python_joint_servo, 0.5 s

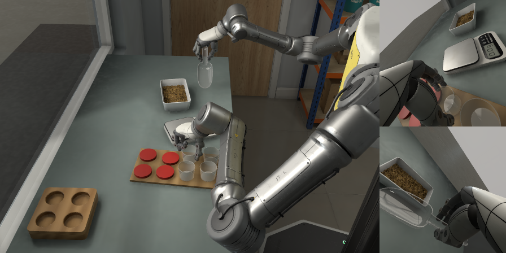R joints 23 47 -14 110 35 -76 6, 665 -400 146, 14 -23 -96, 93 36 5, 15, tips 16 36 134, 26 67 135, 7 67 135, -11 46 60. L joints 33 40 -59 123 19 -76 55, 546 90 48, 0 0 -100, -92 39 0, 59, tips 12 -13 134, 26 -88 135, 6 -89 135, -11 -43 72. Torso joints 726. Base. Camera 210 950 863, 29 -74 -61, -93 -36 0
right.servo_j([0.406, 0.817, -0.246, 1.924, 0.613, -1.332, 0.109])
right.gripper.move(0.015)
right.move_thumb(0.016, 0.036, 0.134)
right.move_index(0.026, 0.067, 0.135)
right.move_middle(0.007, 0.067, 0.135)
right.move_ring(-0.011, 0.046, 0.060)
left.servo_j([0.579, 0.702, -1.032, 2.153, 0.335, -1.326, 0.956])
left.gripper.move(0.059)
left.move_thumb(0.012, -0.013, 0.134)
left.move_index(0.026, -0.088, 0.135)
left.move_middle(0.006, -0.089, 0.135)
left.move_ring(-0.011, -0.043, 0.072)
torso.move(0.726)
base.move(0.000, 0.000, 0.000)

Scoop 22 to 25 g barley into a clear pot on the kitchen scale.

right.servo_j([0.665, 0.755, -0.467, 1.668, 0.386, -1.221, -0.040])
right.gripper.move(0.000)
right.move_thumb(0.018, 0.060, 0.125)
right.move_index(0.024, 0.055, 0.131)
right.move_middle(0.006, 0.056, 0.130)
right.move_ring(-0.011, 0.046, 0.061)
left.servo_j([0.578, 0.703, -1.032, 2.156, 0.332, -1.327, 0.956])
left.gripper.move(0.044)
left.move_thumb(0.014, -0.018, 0.134)
left.move_index(0.026, -0.079, 0.135)
left.move_middle(0.007, -0.079, 0.135)
left.move_ring(-0.010, -0.043, 0.071)
